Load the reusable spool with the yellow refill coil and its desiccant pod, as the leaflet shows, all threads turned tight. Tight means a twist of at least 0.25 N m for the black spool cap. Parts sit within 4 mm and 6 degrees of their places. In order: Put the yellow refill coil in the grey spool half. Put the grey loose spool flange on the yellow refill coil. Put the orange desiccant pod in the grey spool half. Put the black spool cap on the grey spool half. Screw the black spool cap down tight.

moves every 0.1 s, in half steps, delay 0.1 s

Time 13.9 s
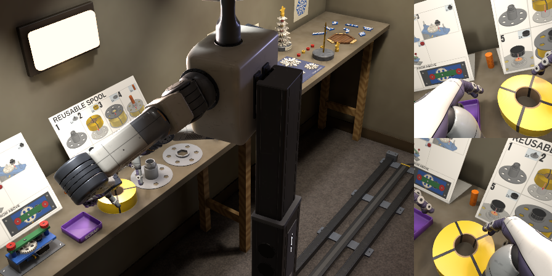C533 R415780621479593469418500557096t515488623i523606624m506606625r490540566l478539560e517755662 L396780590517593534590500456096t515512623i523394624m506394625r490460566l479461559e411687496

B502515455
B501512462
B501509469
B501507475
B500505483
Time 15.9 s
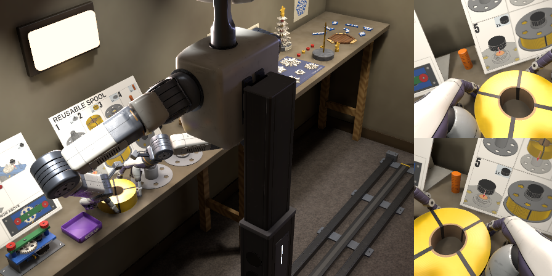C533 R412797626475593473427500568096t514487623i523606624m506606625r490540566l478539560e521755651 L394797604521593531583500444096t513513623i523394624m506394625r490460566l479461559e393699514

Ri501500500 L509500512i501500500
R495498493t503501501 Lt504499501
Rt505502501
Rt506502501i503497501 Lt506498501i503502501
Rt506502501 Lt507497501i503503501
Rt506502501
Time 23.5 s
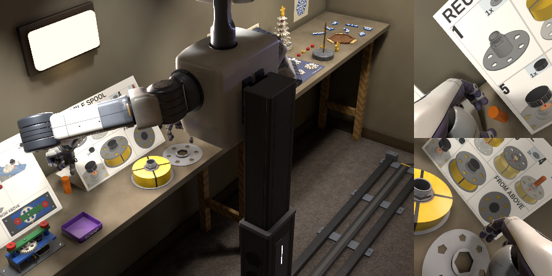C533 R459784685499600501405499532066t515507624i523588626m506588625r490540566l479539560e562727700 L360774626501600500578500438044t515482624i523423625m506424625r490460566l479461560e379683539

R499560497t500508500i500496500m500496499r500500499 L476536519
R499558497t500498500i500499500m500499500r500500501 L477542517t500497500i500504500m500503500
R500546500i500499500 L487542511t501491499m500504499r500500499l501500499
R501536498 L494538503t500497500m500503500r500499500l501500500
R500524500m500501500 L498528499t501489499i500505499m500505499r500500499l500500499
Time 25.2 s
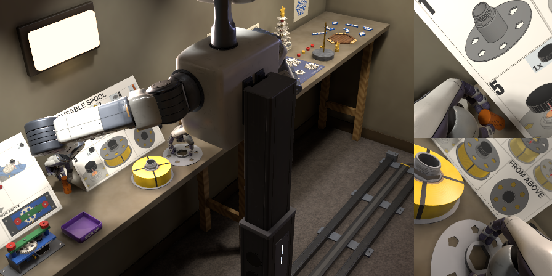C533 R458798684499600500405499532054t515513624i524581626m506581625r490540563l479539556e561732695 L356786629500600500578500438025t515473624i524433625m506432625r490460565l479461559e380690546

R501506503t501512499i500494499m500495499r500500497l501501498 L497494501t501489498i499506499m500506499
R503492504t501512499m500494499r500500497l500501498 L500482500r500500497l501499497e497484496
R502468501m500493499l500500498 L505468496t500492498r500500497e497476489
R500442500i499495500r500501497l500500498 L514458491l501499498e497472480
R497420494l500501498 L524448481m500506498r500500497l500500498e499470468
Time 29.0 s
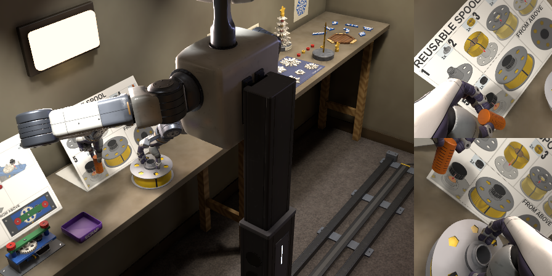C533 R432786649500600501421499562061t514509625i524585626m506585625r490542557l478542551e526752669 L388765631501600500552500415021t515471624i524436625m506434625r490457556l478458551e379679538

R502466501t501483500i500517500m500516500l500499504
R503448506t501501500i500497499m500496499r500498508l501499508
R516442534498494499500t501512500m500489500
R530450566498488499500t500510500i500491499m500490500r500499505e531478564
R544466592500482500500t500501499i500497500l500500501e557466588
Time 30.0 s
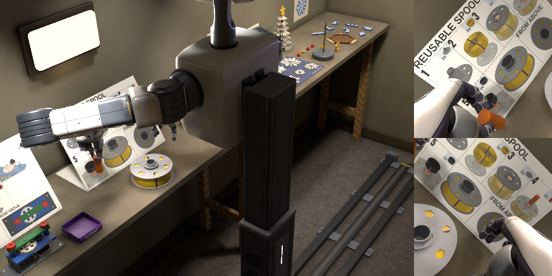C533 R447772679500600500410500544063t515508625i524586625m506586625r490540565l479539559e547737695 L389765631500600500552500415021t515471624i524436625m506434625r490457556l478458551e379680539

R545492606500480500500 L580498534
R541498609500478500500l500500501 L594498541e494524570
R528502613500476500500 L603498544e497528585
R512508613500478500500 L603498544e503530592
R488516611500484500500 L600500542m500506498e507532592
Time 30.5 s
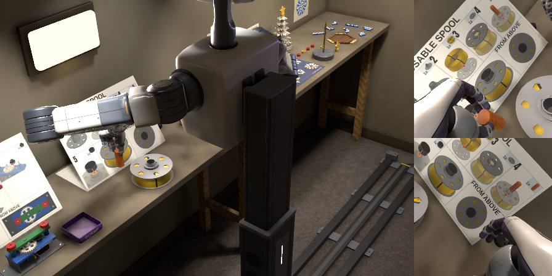C533 R455771705500600500404500527066t515507625i524587625m506587625r490540566l479539560e561718708 L411765641500600500552500415021t515471624i524436625m506434625r490457556l478458551e378686556

R468524606 L592500540e514534592
R447532594 L576504532e516530577
R432538584 L562508524
R422540574 L544510519
R418540567 L537510515
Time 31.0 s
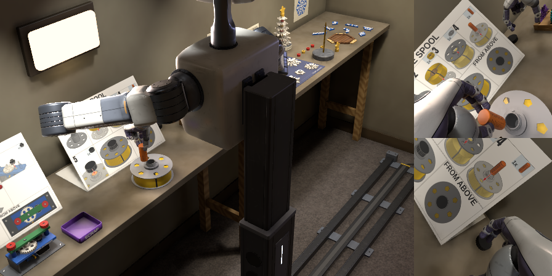C533 R443779728500600500403500524066t515507625i524587625m506587625r490540566l479539560e547720711 L429766648500600500552500415021t515471624i524436625m506434625r490457556l478458551e382693573

R426536558 L522506510
R439532546 L512504504
R463520526
R484508509
hold
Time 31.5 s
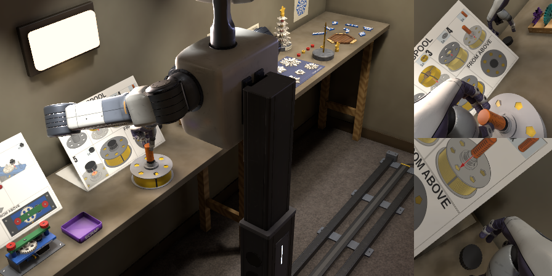C533 R430785738500600500403500524066t515507625i524587625m506587625r490540566l479539560e532723710 L432767649500600500552500415021t515471624i524436625m506434625r490457556l478458551e383695576

hold
hold
R491524509 L502504501500500504500
R483546514 L504510500500500509500
R483560514 L506514501501500507500
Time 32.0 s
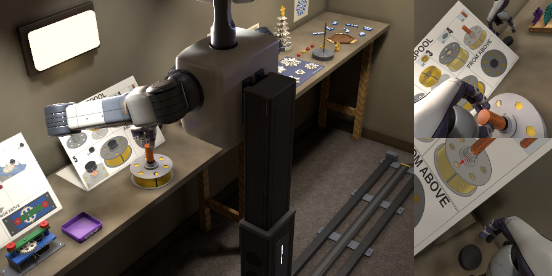C533 R429789739500600500403500524066t515507625i524587625m506587625r490540566l479539560e529725709 L432768649497600500552501415021t515471624i524436625m506434625r490457556l478458551e384696577

R490556510i500499500 L502516501
R497544505t500505500i500497500m500497500r500500499l500500499 L500518500
R500532500t500504500i500495500m500495500l500499500 L501522498e505508503
R501516498t500511500i500488500m500488500 L501530498e507512504
Rt500501500i500499500m501500500 L500538500e507516504
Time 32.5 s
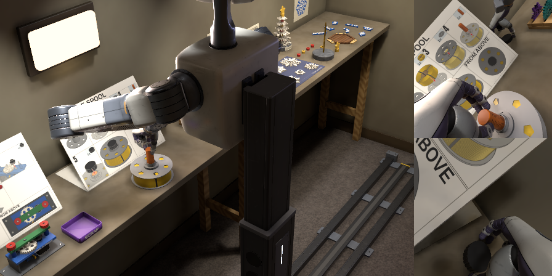C533 R427798740500600500403500524055t515512625i524581625m506582625r490540566l478539560e524727706 L433772649496600500552502415021t515471624i524436625m506434625r490457556l478458551e385699578

Rt500506500i499498500m500498500l501501499 L499544502
Rt500503500i500495500m500495500r500500501l501501500 L502540501
Ri500495500m500495500 L500532500
Rt500499500i500501500m500495500 L500522500t500494499i500502500m500505498
Rt500504499i500499500m500501500 L500512500t500498500i500501500m500502500
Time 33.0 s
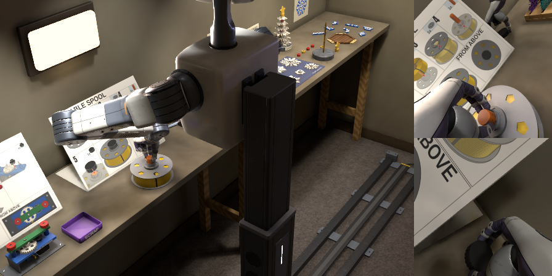C533 R427799740500600500403500524048t515514625i524578626m506577625r490540566l479539560e524727706 L432781649496600500552502415021t515471624i524436625m506434625r490457556l478458551e387704578

Rt501509499i499497500m500499500r500501498l500500498 Lt500501500i500499500m500499500
Rt501514498i499494499m500496499r500500497 Lt500503500i500496500m500496500
Rt501512498r500500497l500500497 Lt500504500i500494500m500494500
Ri500492499m500493498r500500497 Lt500507500i500493500m500492500r500502504l500502503
Rr500500497l501500498 Li500494500m500496500r500501503l500501503
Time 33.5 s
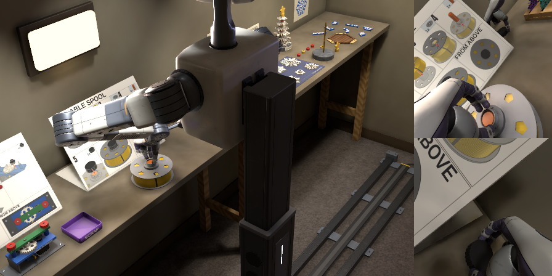C533 R427799740500600500403500524046t515517624i524578625m506578625r490540563l479540557e524727706 L432782649496600500552502415032t515476624i524430625m506428625r490458557l478458551e387704578

Rt500511499r500500497l501501498 Lr500502507l501502506
Ri499494499m500495499r500500497l501501498 Lt500502500r500500504l501500504
Lr500500504l500500503
Rt501513498r500501497l500500498 Lr500500502l500500502
Lr500500502
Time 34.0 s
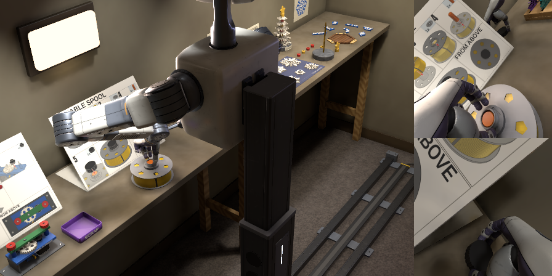C533 R427799740500600500403500524046t515516624i524577625m506577625r490540559l479540554e524727706 L432782649496600500552502415039t515480624i524426625m506426625r490459564l478460558e387704578

Rr500501498l500500498
Lr500501501l501500501
Lr500501501
Rt501512498r499501499l500501499 Lr500501501l500501501
R503488499t501518497i499490499m500492498 L501490498l500501501
R505470496t502522496i499489499m500490498r499501499 L499474497
R518454487i499488498m500489497r500501499 L498468487506504501500t500498500m500501500
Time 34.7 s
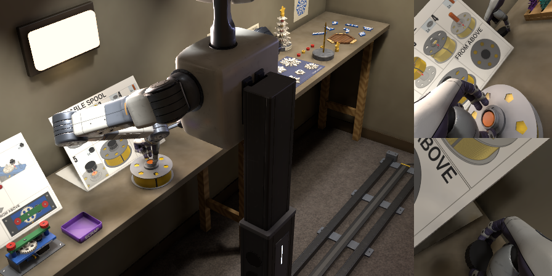C533 R428796740500600500403500524045t515517624i524577625m506577625r490542556l478541551e526727707 L432780649496600500552502415039t515480624i524426625m506426625r490460566l479461560e387703578

R537448470t502522495 L497478476516514504500t501491499i499504500m500504499r500500499l500500498e483486459
R561446454 L497496460525522504500t500497500i500501500m500501500r500499500l501500500e482494431
R576448439 L497504451529526504500t500490498i499505499m500505499r500499498l500500498e486500413
R580450432 L494510447531526505500t499500500i500501500m500501500r500500501l500500501e491506402
R579454425 L494510447531528505500t500492498i500504499m500504499r500500499l500500499e500512391
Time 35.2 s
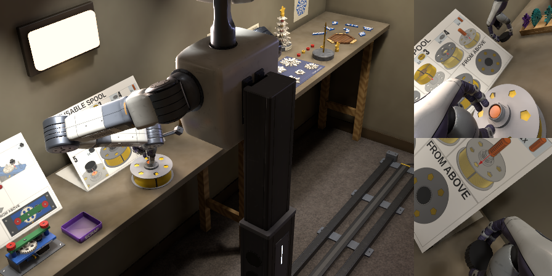C533 R442784729500600501403499524045t515517624i524577625m506577625r490542556l478541551e545723709 L431778641494598520538521410026t515472623i523430625m506430624r490459565l478461558e383702562

R563458416498476499500 L495512450531528505500t500501501i500499501m500500501r500500501l500500501e509520378
R541468402498432499500 L494512449531528505500t501494499i500502500m500503499r500500499l501499499e517518375
R511476395498394499500 L492516452531528505500t500507502i500499501m500499501r500500501l500500501
R485486389498378499500 L493520458533528506500t500506501
R465494388498374499500 L493526467533528506500m500498501
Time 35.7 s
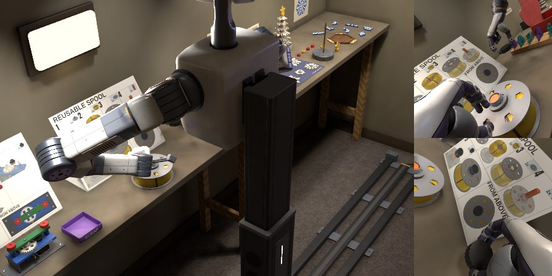C533 R450777706500600501405501469045t515517624i524577625m506577625r490542556l478541551e552715713 L430781631497589545515545412028t515474624i523430625m506431625r490460566l478461559e387705535

R454498387498374499500 L494532474531528505500
R452498390497376501500 L494538481531528505500
R453498389497374501500 L498542487531526505500
R455498389497376501500 L502534492525522504500
R453498389498376499500 L502518496
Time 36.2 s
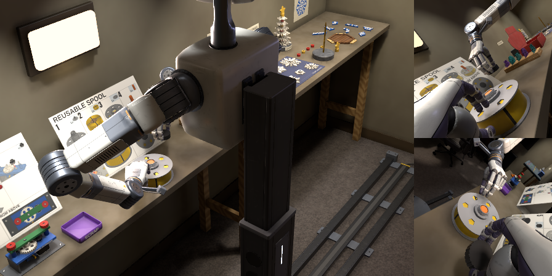C533 R440776679500600500478500402045t515517624i524577625m506577625r490542556l478541551e522721711 L429789627505575565495566425031t515476624i524430625m506430625r490460566l478461560e390710531

R456500392500376500500
R462500398500376500500
R473502411500376500500e357476432
R485504431500376500500e373456441
R494508447500376500500e388442446
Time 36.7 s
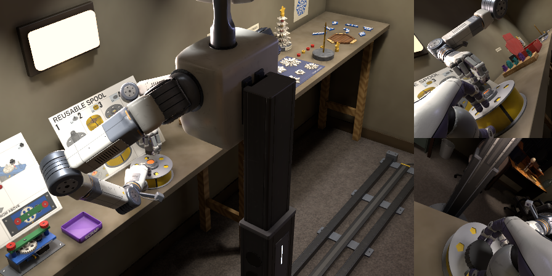C533 R432777656500600500573500431045t515517624i524577625m506577625r490542556l478541551e486717696 L430790626506574567493567426031t515476624i524430625m506430625r490460566l478461560e390711532

R499512456500378500500e406444447 L501500503
R503510465500404500500e431458456
R501506480500446500500
hold
hold
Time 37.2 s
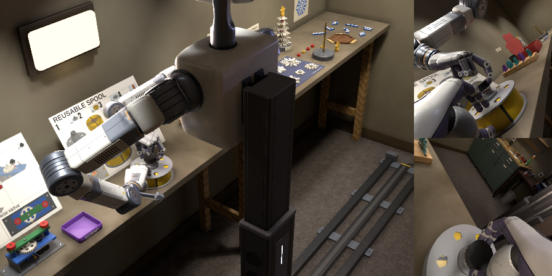C533 R432779649500600500599500489045t515517624i524577625m506577625r490542556l478541551e472709688 L430790626506574567494567426031t515476624i524430625m506430625r490460566l478461560e390711532

hold
R500504500 L500504500
R499510497 L498506499
R499512497 L501510498
R498512499 L500510500
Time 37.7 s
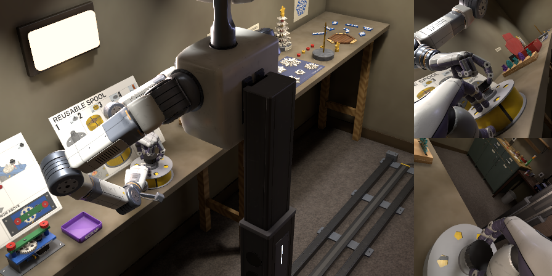C533 R432780649500600500599500488045t515517624i524577625m506577625r490542556l478541551e472710688 L429790627506574567493567426031t515476624i524430625m506430625r490460566l478461560e391711532

R499512502 L502510501
R500512500500506500500 L500508500
R500508500500544500500 L500508500
R500504500500586500500
R499502502500614500500e561526551 Lm500502500
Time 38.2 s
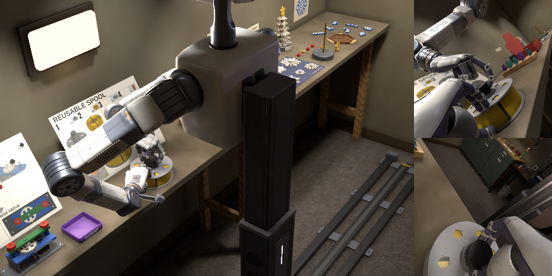C533 R432782649500600500593500463045t515517624i524577625m507577625r490542556l478541551e475713690 L430791626506574567494568427032t515476624i524429626m506428625r490460566l478461560e391712533

R499502502500620500500 Lm500503500
R499502502499622502500 Li500501500
R500502500499620502500e598528558 Lm500503500
R500502500499620502500 Lm500504500
R500502500499620502500
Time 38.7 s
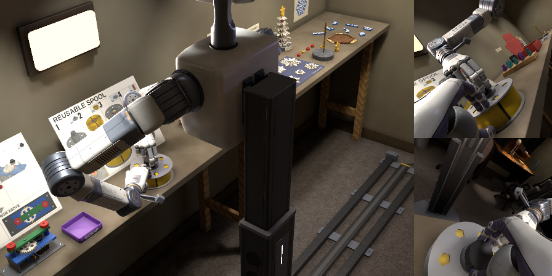C533 R432782649500600501521501402045t515517624i524576625m507576625r490542556l478541551e496719703 L430791627506574567494568427032t515476624i524430626m506428625r490460566l478461560e391712533

R499502502499620502500 Li500501499m500504500
R500502500499616502500 Lm500504500
R500502500499612502500
R500502500499606502500e577536492 Lm500505500
R500502500500608500500
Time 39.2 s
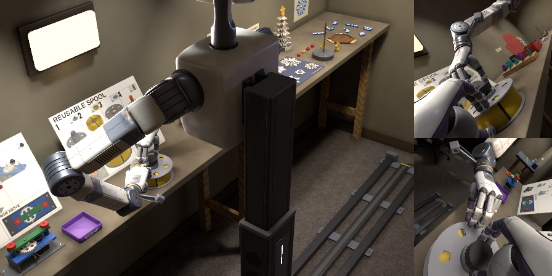C533 R432782650500600500433500426045t515517624i524576625m507576625r490543556l478541551e517724707 L430791627506574567494568427031t515476624i524430625m506429626r490460566l478461560e391712533

R500502500500610500500t504523496m499490498
R498502499502616501500 Li500500501m500505499
R498502499502618501500
R498502499502622501500
R498502499502622501500
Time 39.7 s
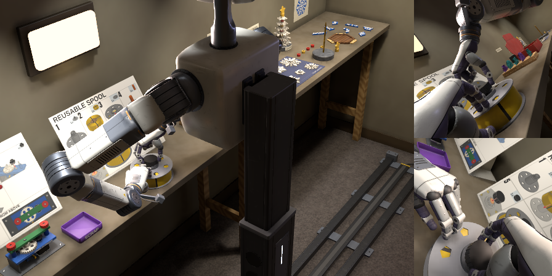C533 R432782650500600500401500511045t516517625i524577625m506576625r490543556l478541551e528743689 L430791627506574567493568427031t515476624i524430626m506430626r490460566l478461560e391712533

R498502499502620501500
R498502499501622498500e460552363 Lm500505499
R498502499501600498500
R498502499503556499500
Li500500499
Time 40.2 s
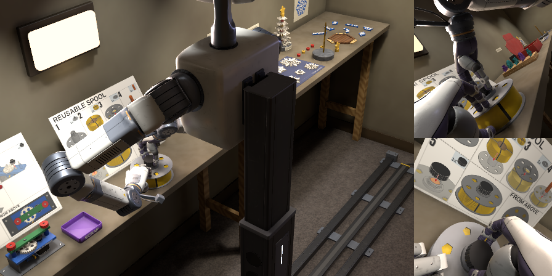C533 R432782649500600500440500580045t515517625i524576625m506576625r490543556l478541551e522753663 L430791627506574567494568427031t515476624i524430626m506429626r490460566l478461560e391712533

hold
hold
R500500500t502518497i499492499m500493498
R500498500500494500500t500506500i500497500m500497500 Li500500501m500506499
R500498500500476500500t500499500i500501500m500501500
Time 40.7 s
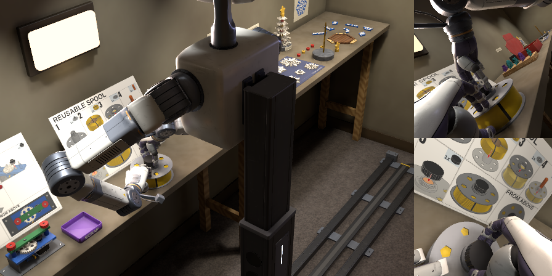C533 R432782649500600500440500580046t516516625i524577625m506577625r490543556l478541551e522753662 L430791627506574567494568427031t515476624i524430625m507429625r490460566l478461560e391712533

R500500500500452500500t500497500i500503500m500503500
R500500500500420500500t500495500i500505500m500505500e530474589
R499500502500394500500t500491500i500509500m500509500r500500503l500499502
R499500502498378499500t500494500i500505500m501507500r500499504l500498505
R499500502498374499500m501503500r500498507l500499504e508420634
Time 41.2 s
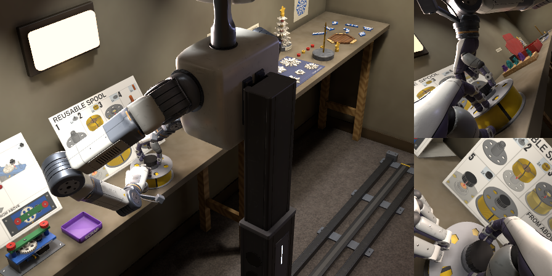C533 R432782649500600501403500525063t515508625i524586625m506586625r490542558l478540553e528746683 L430791627506574567494568427031t515476624i524430626m507429625r490460566l478461560e391712533

R499500502498374499500r500499504 Li500500499m499507498
R499500502498374499500r500500503l501500502
R499498502497382501500r500500502
R498498504497390501500r500500502l500500502
R498498504497392501500r500500502l500500502 Li500500501m500506499
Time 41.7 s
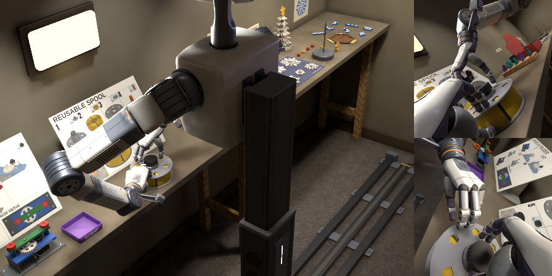C533 R432782649500600501426501433063t515508625i524585625m507586625r490541564l479540557e519725707 L430791627506574567493568427031t515476624i524430625m506430625r490460566l478461560e391712533

R496498503498390499500r500500502
R496498500498388499500
R496500498498382499500r500499501l501499501
R498500499498378499500
R498500499498374499500
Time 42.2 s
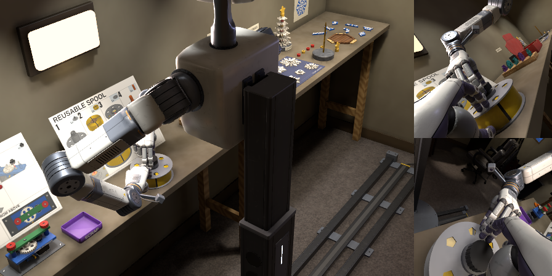C533 R432782650499600500512500401063t515508625i524585625m507586625r490540566l479539559e498718705 L430791627506574567493568427031t515476624i524430626m506430625r490460566l478461560e391712533

R498498499501374498500t500501500i500499500m500499500e391470446
R498498499501372498500t500507500i500496500m500496500r500500498l500500499 Li500500499
R497500501503372499500i500492500m500492500r500500499l500501500
R500500500501374498500r500501500e420470437 Lm501507498
R499500502503392499500t500505499m500497499
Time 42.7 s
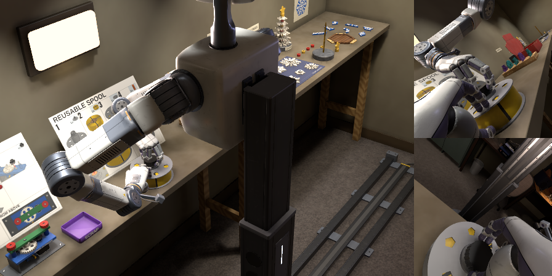C533 R432782649499600499592500461050t516514625i524579625m507579625r490540565l479539559e476712691 L430791627506574567493568427031t515476624i524430625m506430625r490460566l478461560e391712533

R499500502503436499500t500514498i499494499m500494498r500500497l500500498
Rt501521496i499490499m499491498r500500497 Li500500501m500507499
Rr500500497l501500497 Lm499507499
R500500500500510500500t500521496i499488498m500489498r500500497l501501498
R500500500500530500500l501501498
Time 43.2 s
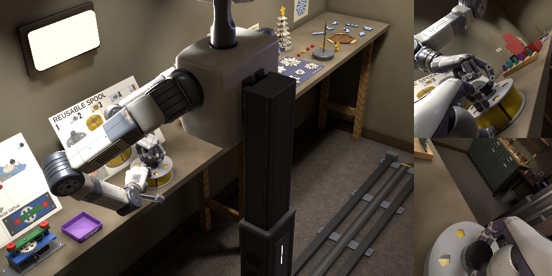C533 R432782650500600500599500486045t516516624i524576625m506577625r490541562l479540556e472710687 L430791627506574567493568427031t515476624i524430626m507430625r490460566l478461560e391712533

R500500500500558500500r500500497l500500498
R500500500500588500500r500500497l500500498e544518540
R500500500500612500500
R500500500500624500500t501522496r500501497l500501498
R500500500500626500500e597528561
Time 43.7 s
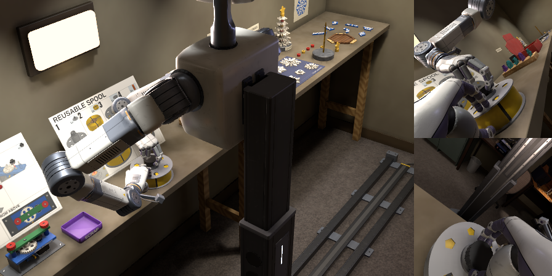C533 R432782649500600500565500424045t515516624i524576625m507576625r490541558l479541553e484714697 L430791627506574567493568427031t515476624i524430626m506430625r490460566l478461560e391712533

R500502500500626500500
R498502499499624502500i499490499r499501499l500501498
R497502501499622502500e603516544
R499500502499620502500e599518531
R499500502500616500500
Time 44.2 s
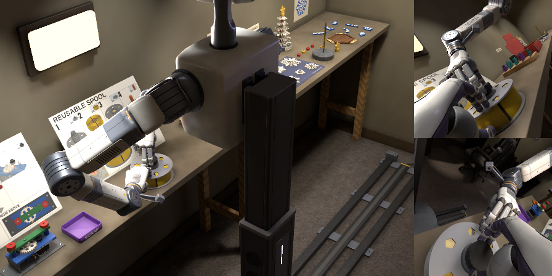C533 R432782649500600501468501405045t515517624i524576626m507577625r490542556l478542551e508719708 L430791627506574568493568427031t515476624i524430626m506430625r490460566l478461560e391712533

R500502500500610500500e579534497
R498502499500606500500 Lm499507498
R500502500500604500500t503520496r500501499
R498502499500608500500
R497502501500616500500 Lm500507498
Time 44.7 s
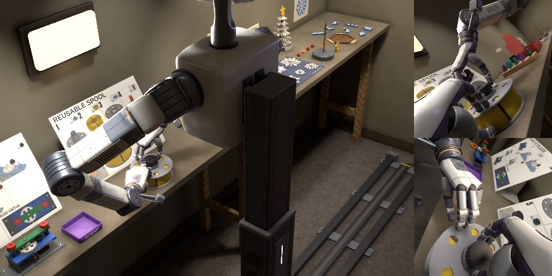C533 R432782649500600500406500465045t515517624i524576626m507577625r490543556l478542551e524731702 L430791627506574567493568427031t515476624i524430626m506430625r490460566l478461560e391712533

R497502501500624500500
R499502502503628499500
R500502500503628499500t502519496i498490498m499490497
R500502500501630498500e458562359
R500500500501608498500
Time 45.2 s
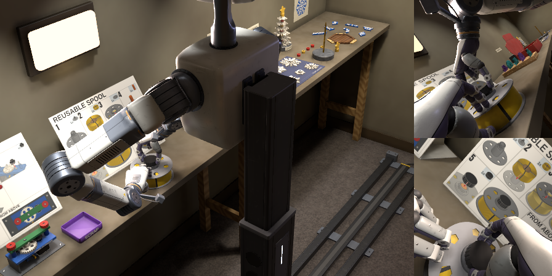C533 R432783649499600499421500562045t516516624i524576626m506576625r490543556l478542551e525750673 L430791627506574567493568427031t515476624i524430626m506430625r490460566l478461560e391712533

R500500500502564496500t502521496
Ri499489498
hold
Rt501522496 Li500500499
Rt501518497i499491498m500492498
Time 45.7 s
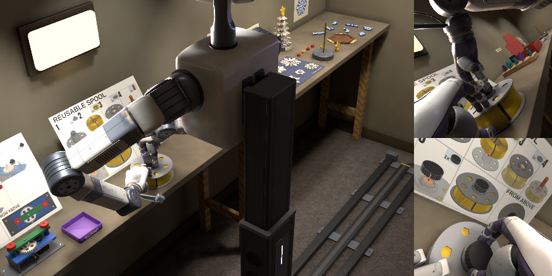C533 R432783649500600500441500581045t517516624i524576625m506576625r490543556l478542551e520753665 L430791627506574567493568427031t515476624i524430625m506430625r490460566l478461560e391712533

Rt500507499i500497499m500497499 Lm500507499
R500500500500494500500t500499500i500501500m500501500
R500500500500478500500t500497500i500503500m500503500
R500500500500456500500t500495500i500504500m500504500
R500502500500424500500t499492500i500509500m500509500r500499502l500499501e531472585
R499502502500394500500t499494500i500507500m500506500r500498506l501498505
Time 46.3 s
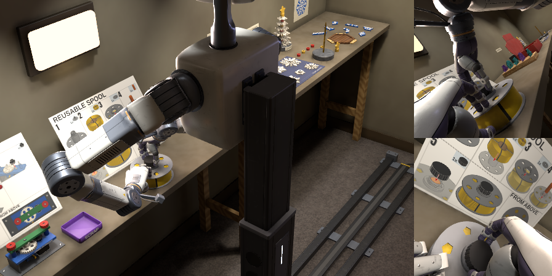C533 R432783649500600500427500569053t517512624i524580625m506580625r490543556l478542551e524751673 L430791627506574567493568427031t515476624i524430625m506430625r490460566l478461560e391712533

R501502503500376500500t499497500i500504500r500499504l500498504
R501500503498374499500r500499507l501498506
R500498500498376499500
R498500499498378499500r500499505l501500504
R497500501497384501500r500500502l500500502 Lm500507498
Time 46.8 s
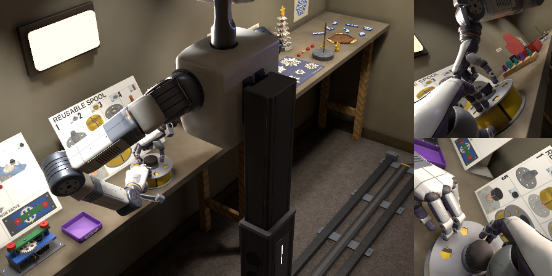C533 R432783649501600502403501477063t516508624i524586625m506585625r490540564l479539558e524733701 L430791627506574567493568427031t515476624i524430625m506430625r490460566l478461560e391712533

R498498504496392500500
R498498504496396500500e429426543
R497498501498396499500
R496500500498392499500
R498500499498386499500
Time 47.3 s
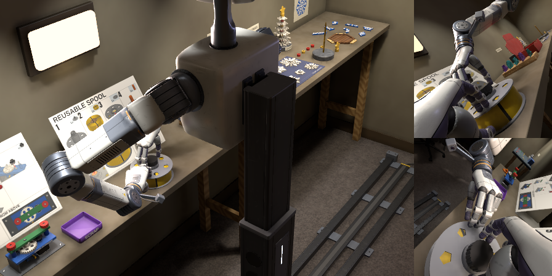C533 R432783650500600501458501409063t516508624i524586625m506585625r490540566l478539559e508718709 L430791627506574567493568427031t515476624i524430625m506430625r490460566l478461560e391712533

R498500499498378499500 Li500500501
R498498499498374499500
R498500499500374500500t499501500e390474443
R498500499501374498500t500507500i499497500m500497500
R498500499503372499500t500505500i500495500m500496500
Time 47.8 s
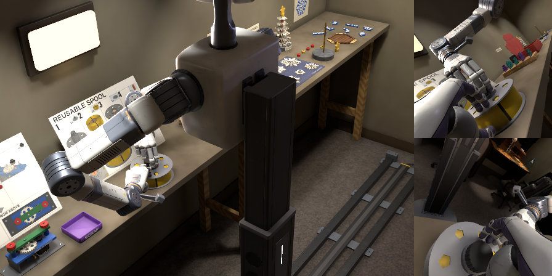C533 R432783649499600499554500416063t515508624i524586625m506585625r490540566l478539559e484713698 L430791627506574567493568427031t515476624i524430626m507430625r490460566l478461560e391712533

R498500499503372499500t500501500i500499500m500499500 Lm499507499
R500500500501382498500t500507500i500496500m500496500r500500499l500500499e433472443
R499500502501420498500t499504500i500495500m500496500r500500501l501500500
Rm500495500r500500501
Rt499498500i500495500m500495500l500500501
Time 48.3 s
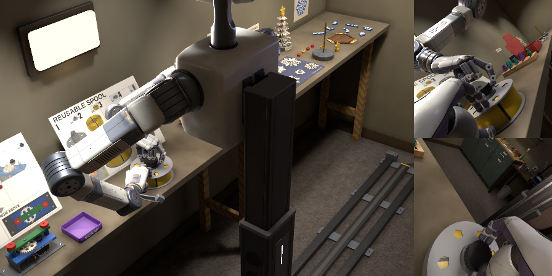C533 R432782649500600499599500487050t515515625i524579625m506579625r490540566l479539559e471708687 L430791627506573568493568427031t515476624i524430626m506430626r490460566l478461560e391712533

R501502503502506501500i500495500m500496500
R500502500500524500500t500507499i500498500m500499500r500500499 Lm500507498
R497502501500546500500t501516498i499494499m500495499r500500497l501500498
R497502501500580500500t502524496i499491499m500491498
R499502502500606500500t502521496i499490498m500491497r500500497l501501497e560522553
